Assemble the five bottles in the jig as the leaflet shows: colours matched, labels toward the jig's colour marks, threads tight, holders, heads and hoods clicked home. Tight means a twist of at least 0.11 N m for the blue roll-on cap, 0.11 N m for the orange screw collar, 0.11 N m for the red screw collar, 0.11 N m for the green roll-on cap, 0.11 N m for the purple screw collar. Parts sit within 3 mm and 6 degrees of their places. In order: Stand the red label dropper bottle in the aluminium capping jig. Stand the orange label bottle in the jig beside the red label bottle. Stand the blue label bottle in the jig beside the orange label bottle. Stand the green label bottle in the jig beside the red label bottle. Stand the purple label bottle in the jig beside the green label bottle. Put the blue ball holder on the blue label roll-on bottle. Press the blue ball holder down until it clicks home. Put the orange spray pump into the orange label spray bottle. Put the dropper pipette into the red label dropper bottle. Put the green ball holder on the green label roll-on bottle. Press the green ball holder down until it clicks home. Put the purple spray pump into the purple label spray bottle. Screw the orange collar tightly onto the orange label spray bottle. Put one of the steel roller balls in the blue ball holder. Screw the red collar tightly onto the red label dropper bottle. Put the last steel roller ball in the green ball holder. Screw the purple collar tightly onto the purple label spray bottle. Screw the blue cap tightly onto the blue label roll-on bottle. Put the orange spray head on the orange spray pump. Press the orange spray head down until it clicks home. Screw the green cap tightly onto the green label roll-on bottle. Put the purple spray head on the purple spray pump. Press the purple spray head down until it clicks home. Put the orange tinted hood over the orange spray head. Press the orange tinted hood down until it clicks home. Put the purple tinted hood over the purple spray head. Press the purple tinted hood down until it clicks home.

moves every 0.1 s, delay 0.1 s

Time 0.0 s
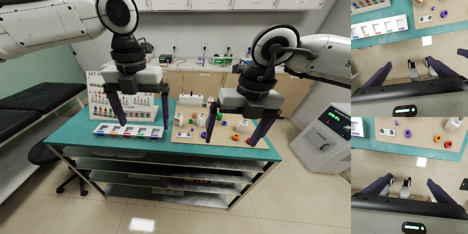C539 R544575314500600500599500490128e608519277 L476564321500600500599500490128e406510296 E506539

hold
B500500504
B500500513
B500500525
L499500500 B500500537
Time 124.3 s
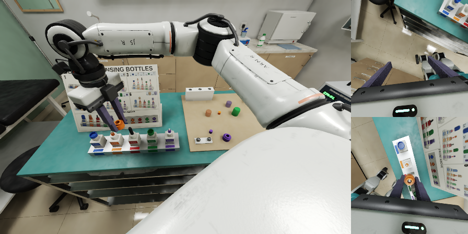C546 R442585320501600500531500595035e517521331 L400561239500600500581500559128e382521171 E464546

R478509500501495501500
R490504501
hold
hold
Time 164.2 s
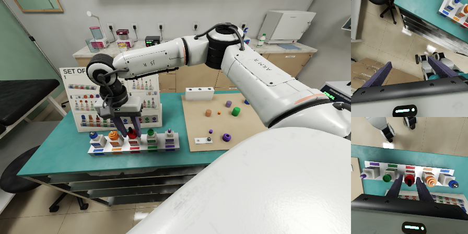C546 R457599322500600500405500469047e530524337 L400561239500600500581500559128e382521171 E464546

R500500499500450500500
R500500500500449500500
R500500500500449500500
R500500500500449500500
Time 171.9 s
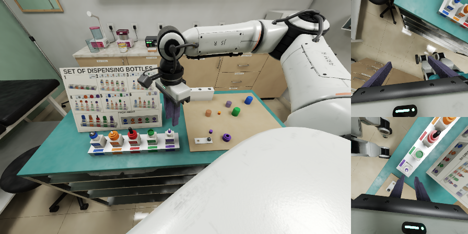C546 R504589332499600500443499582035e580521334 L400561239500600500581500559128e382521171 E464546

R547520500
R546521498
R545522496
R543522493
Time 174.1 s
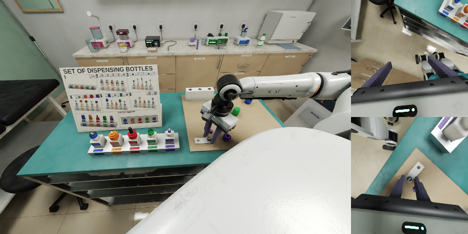C546 R539616328500600500443500582035e612538313 L400561239500600500581500559128e382521171 E464546

R500500500500500500481
hold
hold
hold
hold
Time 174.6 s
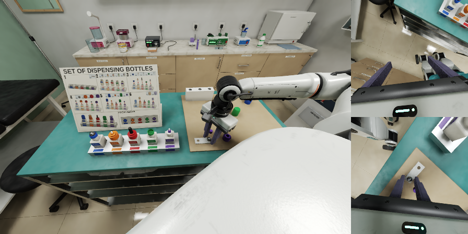C546 R539616328500600500443500582019e612538313 L400561239500600500581500559128e382521171 E464546

hold
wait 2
R498492500
R495483500500499500500
R483475499500496500500
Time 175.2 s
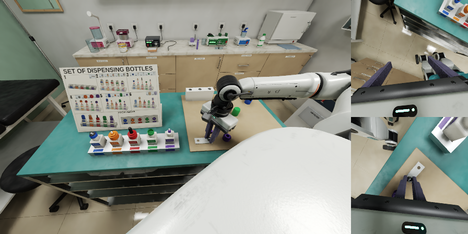C546 R538613328500600500443500582019e612537314 L400561239500600500581500559128e382521171 E464546

R470470498500493500500
R461469497499491500500e464479532
R457470497499490500500e458474532
R457471497500490500500e458473527
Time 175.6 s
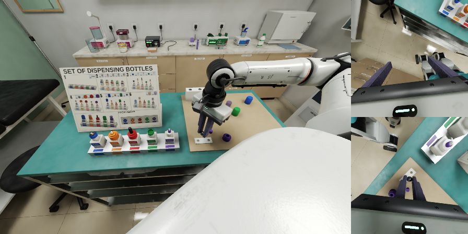C546 R522599327501600500432501574019e597529327 L400561239500600500581500559128e382521171 E464546

R457472497500490501500
R456472497500490501500
R455473496500489501500
R452483496500488501500
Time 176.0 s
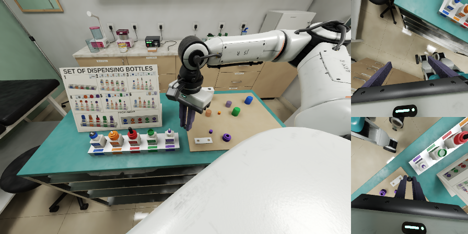C546 R505588326500600500423500564019e577518335 L400561239500600500581500559128e382521171 E464546

R450494496500488501500
R450502497500489500500
R453506497500489501500
R465506497500492501500
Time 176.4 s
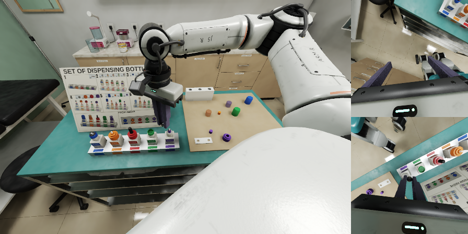C546 R484585324501600500413501549019e554516339 L400561239500600500581500559128e382521171 E464546

R478504499500495501500e479497499
R490503500e492497499
Re499500500
hold
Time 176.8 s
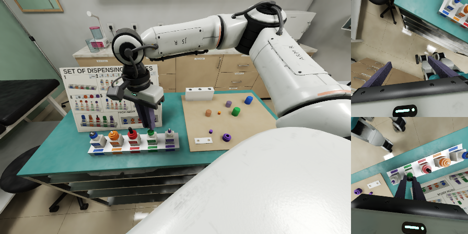C546 R475587323500600499410501543019e549515338 L400561239500600500581500559128e382521171 E464546

hold
hold
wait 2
R500507501501500500500
R499514502
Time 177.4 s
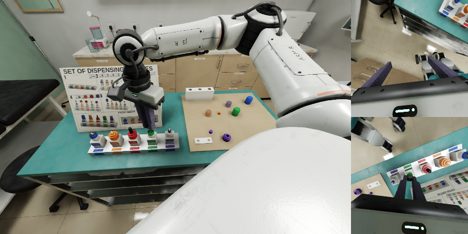C546 R475587323500600500410500543019e549516338 L400561239500600500581500559128e382521171 E464546

R499516501
R500513500
R500508500
hold
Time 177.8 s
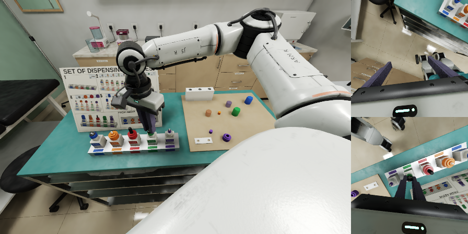C546 R475594323500600500410500543019e548518339 L400561239500600500581500559128e382521171 E464546

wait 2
R500499500500500500513
hold
R500500500
hold
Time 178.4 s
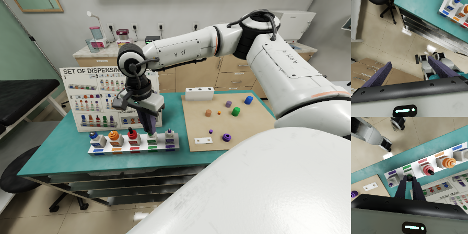C546 R475594323500600500410500543029e548518339 L400561239500600500581500559128e382521171 E464546

hold
hold
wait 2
R503493501500497500500
R507487502500493500518
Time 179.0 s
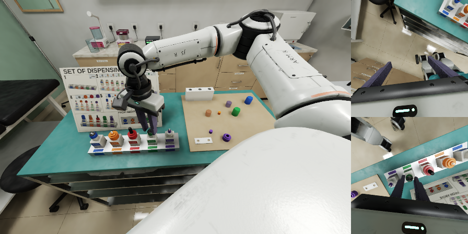C546 R476593324500600500409500541032e549518339 L400561239500600500581500559128e382521171 E464546

R513484503500489500500
R518486505500485500500
R520491506500483500500
R521496506500482500500
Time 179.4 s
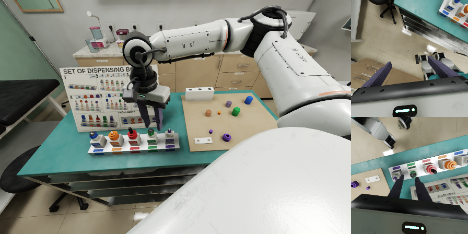C546 R481587325500600500403499524050e557517339 L400561239500600500581500559128e382521171 E464546

R521499506500482500500
R521500505500482500500
R521500505500482499500
R521500505500482499500
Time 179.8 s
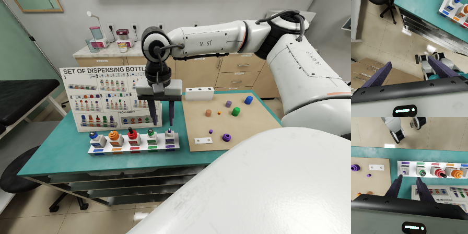C546 R491587328499600500400499497050e567519338 L400561239500600500581500559128e382521171 E464546

R521501505500481500500
R521501505500481500500
R521501505500482500500
R520502504500482500500
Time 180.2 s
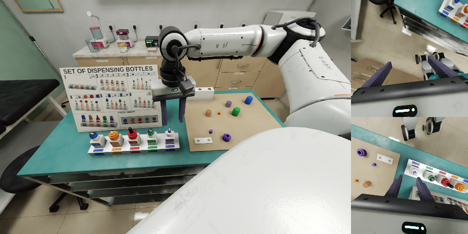C546 R500587330499600500405499469050e577522336 L400561239500600500581500559128e382521171 E464546

R521503504500482499500e520503493
R521504504500482499500
R521505504500482500500
R521506504500482500500
